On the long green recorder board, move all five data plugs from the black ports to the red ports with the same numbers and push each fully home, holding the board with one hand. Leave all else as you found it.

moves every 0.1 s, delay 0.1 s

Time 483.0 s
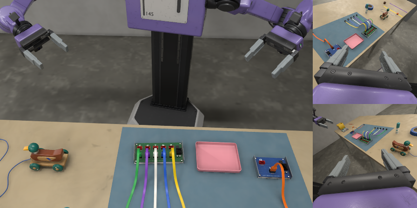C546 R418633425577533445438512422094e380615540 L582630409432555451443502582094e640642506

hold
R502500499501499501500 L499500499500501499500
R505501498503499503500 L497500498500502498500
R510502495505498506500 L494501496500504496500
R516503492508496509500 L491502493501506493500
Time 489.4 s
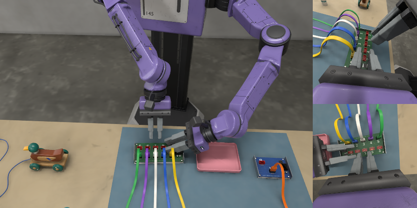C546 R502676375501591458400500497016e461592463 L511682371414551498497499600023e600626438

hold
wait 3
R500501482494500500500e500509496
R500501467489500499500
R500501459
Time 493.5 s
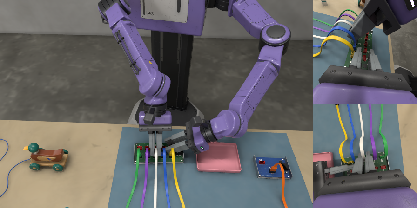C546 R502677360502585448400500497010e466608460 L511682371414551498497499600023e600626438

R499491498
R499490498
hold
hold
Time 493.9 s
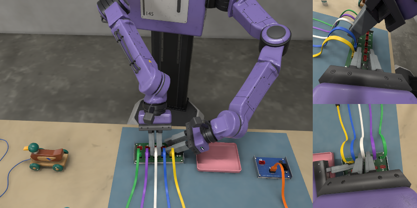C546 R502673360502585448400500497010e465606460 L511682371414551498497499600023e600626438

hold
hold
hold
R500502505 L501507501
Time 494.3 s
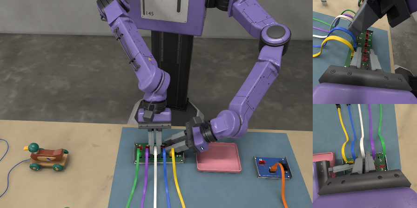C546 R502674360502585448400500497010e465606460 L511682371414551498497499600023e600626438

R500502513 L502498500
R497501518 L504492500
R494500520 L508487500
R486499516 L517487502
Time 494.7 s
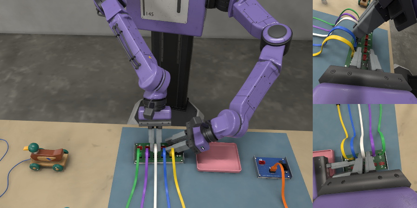C546 R502674364502585448400500497010e461597462 L512681370415553499497497600023e602623438

R478501510 L524491501
R472503503 L519497496
R472504499 L508501491500501500477
R478504499 L500503492
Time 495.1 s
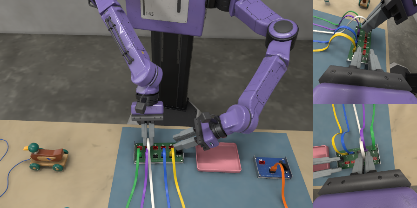C546 R494674367502585448400500497010e454592462 L519678370415553499497497600022e605622439

R486503500 L498504496
R494502501 L500508499
L501512500
R500501500 L501513500
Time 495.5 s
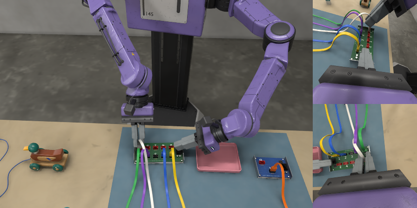C546 R489675367502586448400500497010e452592462 L518680368415553499498497600000e603624439

L500514501
L500515501501500499500
hold
hold
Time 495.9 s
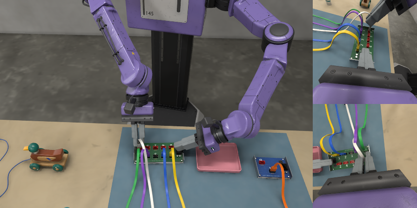C546 R489675368502585448400500497010e452592462 L518680369414551499498498600000e603625439

hold
hold
hold
R500501497
hold
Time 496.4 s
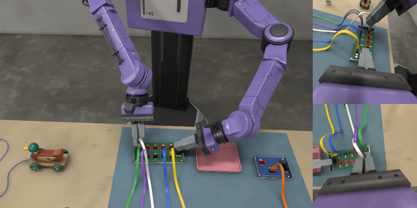C546 R489675368502585448400500497010e452592462 L518680369414551499498498600000e603625439

hold
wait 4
R500504498
R500506498
R500508498
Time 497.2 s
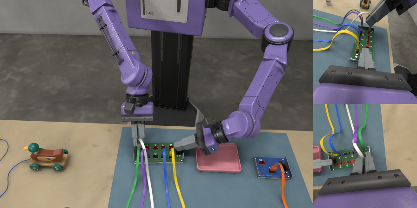C546 R489675368502585448400500497010e452593462 L518680369414551499498498600000e603625439

R500510497
R500514497
R500517497
R500517498
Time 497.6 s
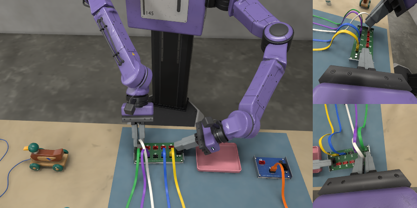C546 R489676367502585447400500497010e452594462 L518680369414551499498498600000e603625439

R500515498
R500508498
R500504498
R500503498
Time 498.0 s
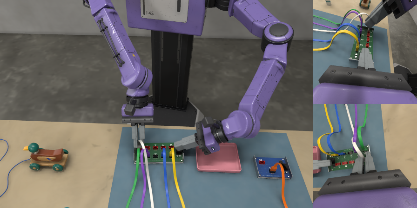C546 R489677367502585447400500497010e452594462 L518680369414551499498498600000e603625439

hold
hold
R500503498501500500510
R500503498501500500507
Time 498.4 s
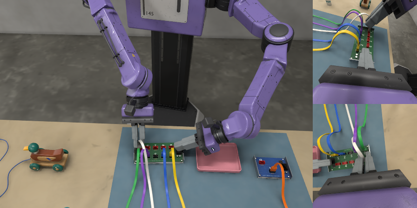C546 R489677367502585448400500497011e452594462 L518680369414551499498498600000e603625439

hold
hold
R500501499
R500499508e501486505
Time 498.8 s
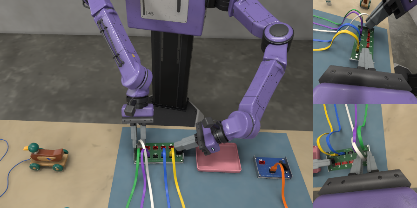C546 R489677368502586448400500497017e452594462 L518680369414551499498498600000e603625439

R500497518
R500497523498500500500
R502499522496500500500
R514500514495500500500
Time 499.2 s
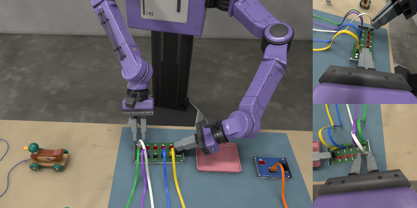C546 R489675375502584446400500497017e453584466 L518680369414551499498498600000e603625439

R530499506495500500500
R541498501495500500500e523501501
R545497499495500500500e518507498
R544497498e512513495
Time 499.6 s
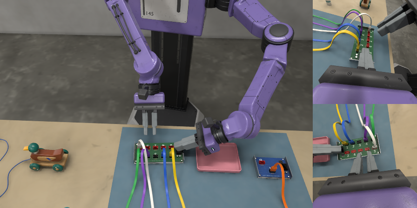C546 R502674378502580440400500497017e461583467 L518680369414551499498498600000e603625439

R542498497e510518493
R532499492e505521492
R521501486e503523491
R510500472500500500500e500532489
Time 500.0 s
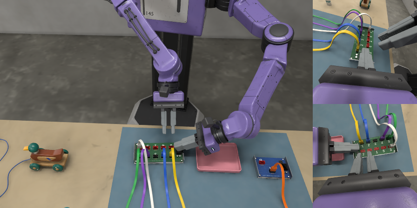C546 R514673376502579439400500497017e463590464 L518680369414551499498498600000e603625439

R504500462e502541488
R500501460e508541491
R499503465e513537495
R500505474
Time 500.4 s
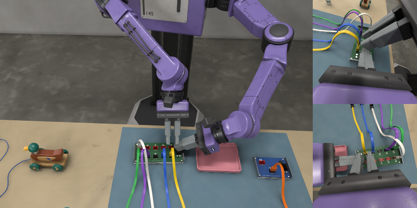C546 R515672364502580439400500497017e466604461 L518680369414551499497498600000e603625439

R500507482
R500509489
R500510493
R500509496
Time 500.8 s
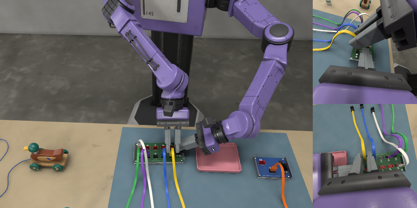C546 R515674360502579439400500497017e469611461 L518680369414551499498498600000e603625439

R500507497
hold
R500505498
hold
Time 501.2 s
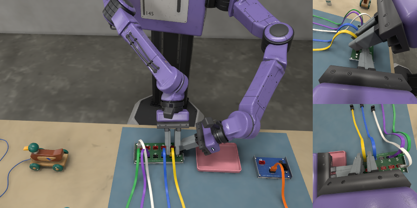C546 R515676360502579439400500497017e470612461 L518680369414551499498498600000e603625439

R500504497
hold
R500503497500500500496
R500503498
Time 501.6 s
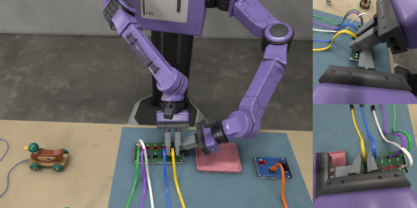C546 R515676360502579439400500497012e470612461 L518680369414551499498498600000e603625439

hold
R499504498
hold
R500503497501500500500
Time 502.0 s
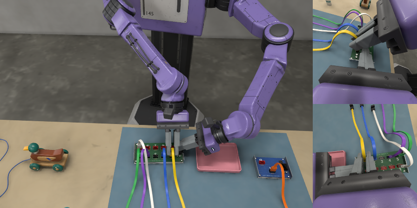C546 R515676360502579438400500497013e469612461 L518680369414551499498498600000e603625439

hold
hold
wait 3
R500503498
R500504498
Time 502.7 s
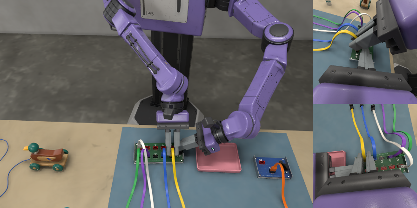C546 R515676360502579439400500497013e470612461 L518680369414551499498498600000e603625439

hold
hold
R500504498501500500487
hold
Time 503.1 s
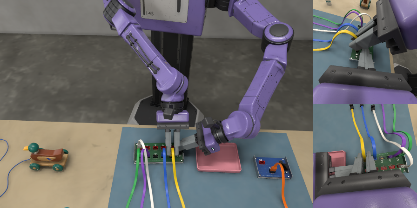C546 R515676360502579439400500497010e470612461 L518680369414551499498498600000e603625439

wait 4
R500501498
R500498498
R500494498
R500491498
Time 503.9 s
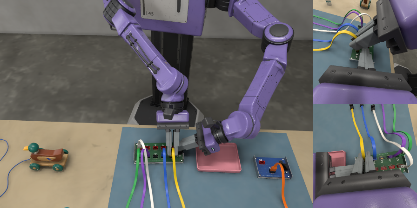C546 R515676360502579439400500497010e470612461 L518680368414551499498498600000e603625439

R500490498
hold
hold
hold
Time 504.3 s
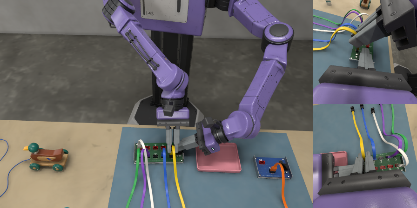C546 R515673360502579439400500497010e469610461 L518680369414551499498498600000e603625439

hold
hold
R499500500
R498499503
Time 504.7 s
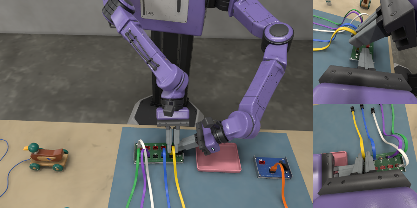C546 R515673360502579439400500497010e469610461 L518680369414551499498498600000e603625439

R496499507
R495502512
R493504515
R491505515
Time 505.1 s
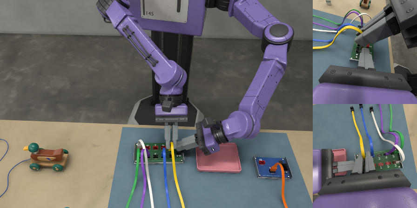C546 R513673365502579439400500497010e464603461 L518680369414551499498498600000e603625439

R478506510
R466506504
R468507500
R480506498
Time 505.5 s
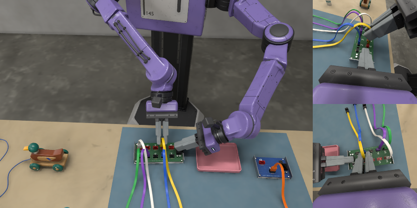C546 R504674368502579439400500497010e454598461 L518680369414551499498498600000e603625439

R492506498
hold
hold
hold
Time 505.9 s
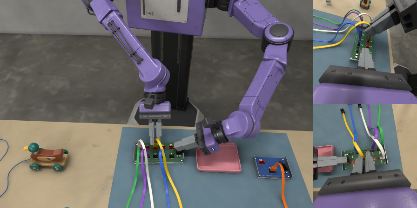C546 R502675368502579439400500497010e453598461 L518680369414551499498498600000e603625439

hold
hold
hold
hold
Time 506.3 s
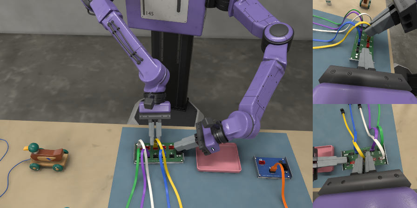C546 R502675368502579439400500497010e453598461 L518680369414551499498498600000e603625439

R500504497
R500505497
R500508497
R500510497
R500514497
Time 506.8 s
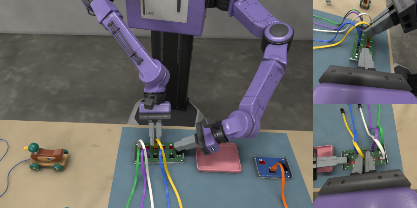C546 R502675368502579439400500497010e453598461 L518680369414551499498498600000e603625439

R500518497
R500518497
R500515497
R500509498
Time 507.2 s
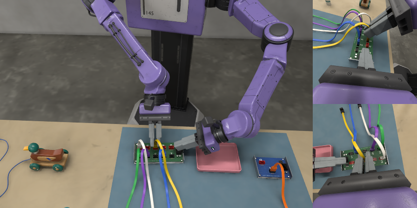C546 R502676368502578438400500497010e453599460 L518680369414551499498498600000e603625439

R500505497
R500504497
Re503498501
hold
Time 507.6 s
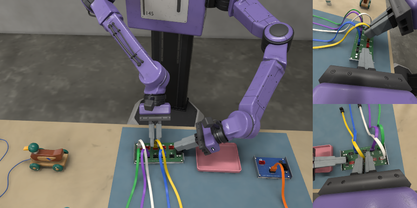C546 R502676368502579439400500497010e453599460 L518680369414551499498498600000e603625439

hold
hold
R500504498500500500510
R500504498500500500507
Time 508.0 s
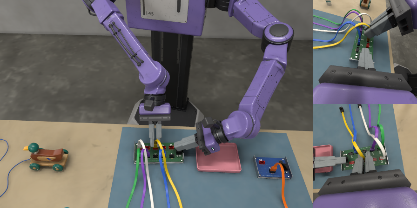C546 R502676368502579439400500497012e454598461 L518680369414551499498498600000e603625439

R500502499
R500499507
R499497518
R499498523502501500500
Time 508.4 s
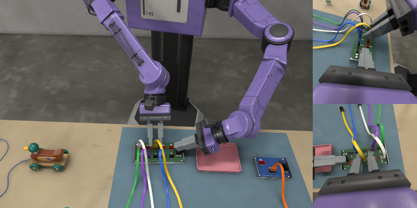C546 R502676370502579439400500497020e453595461 L518680369414551499498498600000e603625439

R501500522503500500500
R509502513504500500500
R517503504504500500500
R518503494504500500500
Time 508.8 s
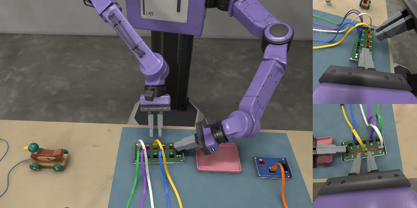C546 R503675377502580441400500497017e452592463 L518680369414551499498498600000e603625439

R514503487504500500500
R507502474
R503502464
R501502460
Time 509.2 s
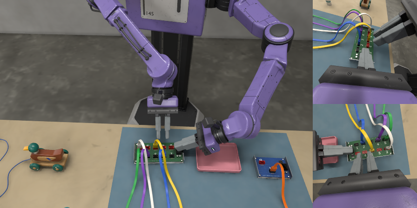C546 R508675372502583444400500497017e458599461 L518680369414551499498498600000e603625439

R500502464
R501502472
R501502481
R500503489
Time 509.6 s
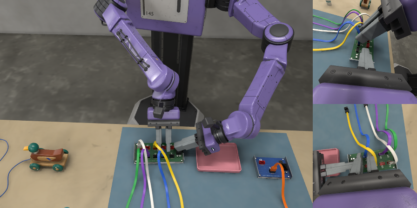C546 R509676361502583444400500497017e465610460 L518680369414551499497498600000e603625439

R500504493
hold
R500505497
hold
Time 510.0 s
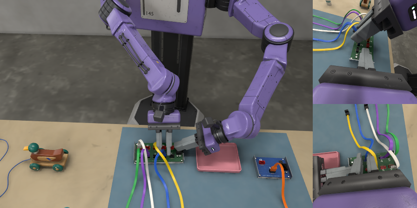C546 R509676360502583444400500497017e466612460 L518680369414551499498498600000e603625439

R500504497
hold
hold
hold
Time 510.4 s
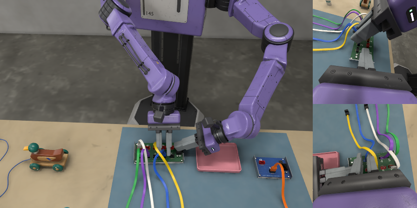C546 R509676360502583444400500497017e466612460 L518680369414551499498498600000e603625439

R500503498501500500496
hold
hold
R500504497500500500500
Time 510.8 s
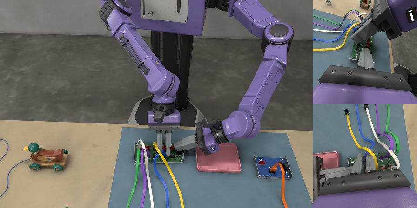C546 R509677360502583444400500497013e466612460 L518680369414551499498498600000e603625439

hold
hold
hold
hold
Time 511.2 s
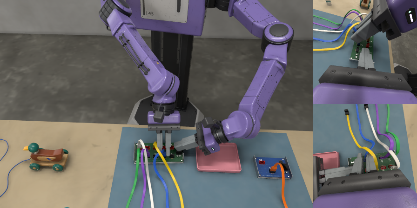C546 R509677360502583444400500497013e466612460 L518680369414551499498498600000e603625439

R500504497501500500487
hold
hold
hold
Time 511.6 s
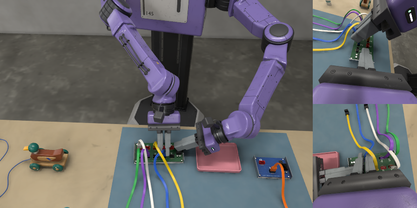C546 R509677360502583444400500497010e467612460 L518680369414551499498498600000e603625439

hold
hold
R500501498
R500498498
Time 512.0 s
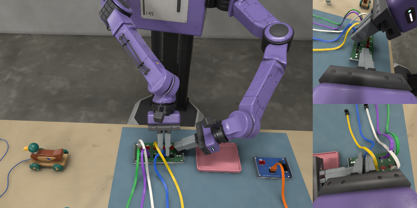C546 R509677360502583444400500497010e466612460 L518680369414551499498498600000e603625439

R500494498
R500491498500500500500
R500490498
hold
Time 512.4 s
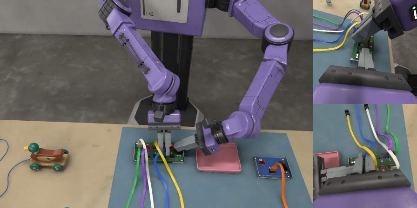C546 R509675359502583444400500497010e466611460 L519680368414551499498498600000e603625439

R500498498
hold
hold
hold
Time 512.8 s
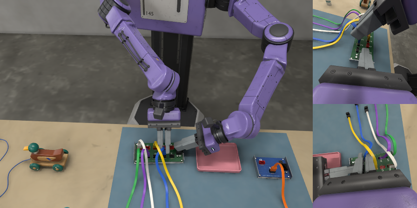C546 R509673360502583444400500497010e466610460 L518680369414551499498498600000e603625439

hold
hold
hold
R500502505 L501506500
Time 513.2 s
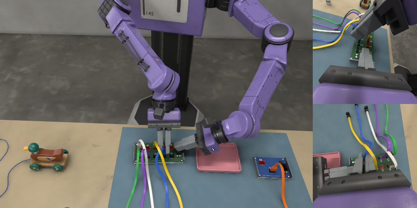C546 R509673360502583444400500497010e466610460 L518680369414551499498498600000e603625439

R500502513 L501499500
R501502519 L501495499
R504501521 L501493499
R511500516 L504494498
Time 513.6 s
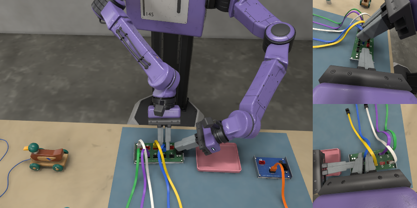C546 R509674365502583444400500497010e460603460 L519679368415553500498497600000e604623439

R516501509 L507497497
R517504503 L506501496
R512505500 L504505497
R506504500 L501509499
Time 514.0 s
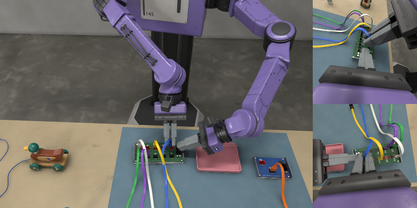C546 R515675367502583444400500497010e464603461 L521678367415553500498497600000e603623439

L499512500
L499513501
L500514500
L501515500
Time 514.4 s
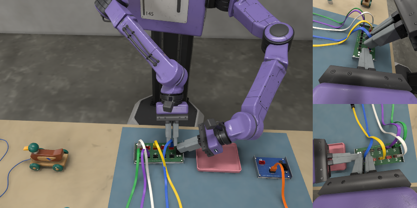C546 R515675368502583444400500497010e464604461 L521680367414552499498498600000e603625439

hold
hold
hold
hold
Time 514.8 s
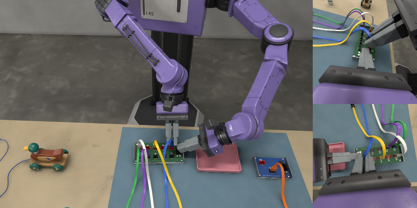C546 R515675368502583444400500497010e464604461 L521680367414551499498498600000e603625439

hold
hold
hold
hold
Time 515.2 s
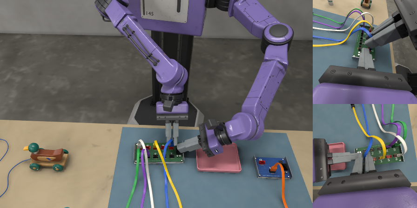C546 R515675368502583444400500497010e464604461 L521680367414551499498498600000e603625439

hold
hold
hold
R500503498
R500505498
